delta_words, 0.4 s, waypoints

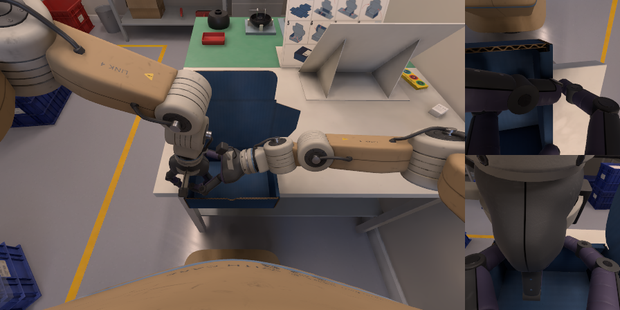R -111 451 245, -94 35 0, 0 0 100, 54, tips 0 -37 146, 0 34 146. L -119 505 236, -16 99 -1, -99 -16 0, 38, tips 0 27 146, 0 -27 146. Base. Head 0 56. Camera 1337, 0 83 56, 100 0 0

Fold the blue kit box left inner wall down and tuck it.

R right 2 down 10 near 2 tipright 2 open 19t500491501i500511501 L right 1 up 21 away 1 tipaway 0 close 7t500498501i500503500 B501500500 E501500
